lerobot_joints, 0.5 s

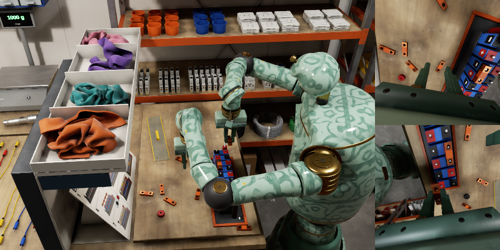R joints 112 11 -83 104 -116 118 127, 390 15 186, -1 -1 -100, 95 31 -1, 15. L joints 95 31 -73 95 136 -132 42, 513 138 138, -1 0 -100, -94 -33 1, 34. Torso joints 276. Base. Camera 265 1084 1077, 21 -77 -61, -97 -25 -2
{"right_j1.pos": 111.5, "right_j2.pos": 10.6, "right_j3.pos": -83.3, "right_j4.pos": 104.2, "right_j5.pos": -116.3, "right_j6.pos": 118.4, "right_j7.pos": 127.0, "right_grip.pos": 14, "left_j1.pos": 94.7, "left_j2.pos": 30.5, "left_j3.pos": -73.1, "left_j4.pos": 95.4, "left_j5.pos": 135.6, "left_j6.pos": -132.1, "left_j7.pos": 41.6, "left_grip.pos": 31, "t1.pos": 275.8, "forward.pos": 0.0, "left.pos": 0.0, "turn_left.pos": 0.0}

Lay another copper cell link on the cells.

{"right_j1.pos": 110.1, "right_j2.pos": -12.7, "right_j3.pos": -86.4, "right_j4.pos": 79.3, "right_j5.pos": -118.3, "right_j6.pos": 114.1, "right_j7.pos": 126.5, "right_grip.pos": 8, "left_j1.pos": 86.5, "left_j2.pos": 23.0, "left_j3.pos": -65.1, "left_j4.pos": 67.8, "left_j5.pos": 116.4, "left_j6.pos": -128.5, "left_j7.pos": 18.0, "left_grip.pos": 31, "t1.pos": 274.9, "forward.pos": 0.0, "left.pos": 0.1, "turn_left.pos": 0.0}
